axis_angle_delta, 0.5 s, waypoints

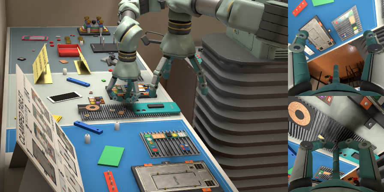R 476 -54 39, 0 0 -100, -100 -2 0, 14, tips 0 -15 132, 13 7 133, -13 8 132. L 409 263 221, 0 0 -100, 0 -100 0, 142, tips 0 82 147, 71 -41 147, -71 -41 147. Base. Camera 786 1410 696, -23 -89 -39, -97 22 6

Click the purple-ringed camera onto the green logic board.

right position: -0.1 0.0 -2.8; rotation: -0.04 0.05 1.00 1.5; gripper: 1.5; thumb: 0.0 0.0 0.0; index: 0.0 0.0 0.0; middle: 0.0 0.0 0.0
left position: 0.0 0.0 0.0
base: 0.0 0.0 0.0
